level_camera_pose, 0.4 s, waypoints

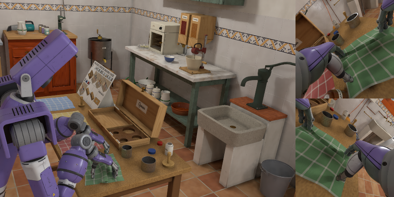R -143 853 1201, 0 100 0, 94 0 33, 82, tips 15 -2 124, 21 95 125, 4 95 126, -12 95 122. L -200 853 1372, 0 100 0, -94 0 -33, 82, tips 15 2 125, 21 -94 125, 4 -96 125, -13 -96 122. Base. Camera 877, 3 35 93, 100 -8 0
R464713550500600500594500533082t500500500i500500500m500500500r500500500 L450713593500600500406500467082t500500500i500500500m500500500r500500500 B500500500

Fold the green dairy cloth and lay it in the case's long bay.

R465713551499600500595501532059t500509500i500491500m500493499r500487500 L451713594499600500405499468051t500483500i500515501m500518500r500518500
